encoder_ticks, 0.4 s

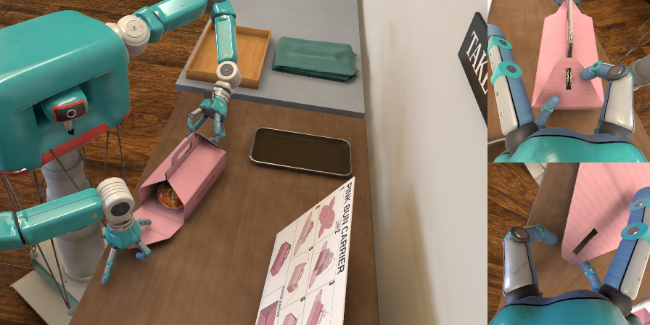R joints 65 36 -63 95 74 -88 53, 451 -107 20, -2 8 -100, 96 28 0, 47, tips 0 -30 111, 95 0 109, 0 30 111, -96 0 109. L joints 57 102 -81 129 -24 27 -135, 346 268 120, 22 -79 -57, -58 -58 58, 48, tips 0 31 113, 95 0 110, 0 -30 111, -95 0 109. Torso joints 403. Base. Camera 1077 -527 975, -44 61 -66, 77 63 8
2792,2452,1328,3133,2895,1042,2648,47,0,-30,111,95,0,109,0,30,111,-96,0,109,2694,3210,1122,3520,1775,2356,507,48,0,31,113,95,0,110,0,-30,111,-95,0,109,403,0,0,2048

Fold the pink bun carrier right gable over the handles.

2791,2418,1317,3119,2879,1046,2665,47,0,-30,111,96,0,108,0,31,111,-96,0,109,2695,3209,1121,3520,1773,2355,509,49,0,32,114,96,0,109,0,-30,111,-97,0,108,403,0,0,2048
